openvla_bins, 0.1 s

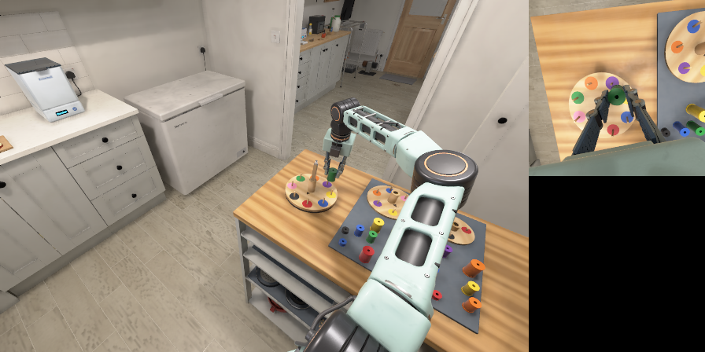R 271 -19 920, 9 64 76, 89 29 -35, 32. Base. Camera 1582, 0 -76 -65

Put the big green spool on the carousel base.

123 124 128 128 128 128 51 128 128 128
